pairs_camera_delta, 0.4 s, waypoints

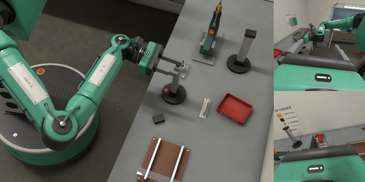R 135 -78 1209, 93 35 -12, -36 78 -51, 40. L 20 -365 1292, -31 83 -47, -94 -21 25, 110. Camera 1157, 1 -56 -83

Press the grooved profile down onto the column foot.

R: position x=-23 y=-3 z=-12 rotation rx=+6.1 ry=+0.4 rz=+1.0 grip=+5 | L: position x=+1 y=+1 z=+0
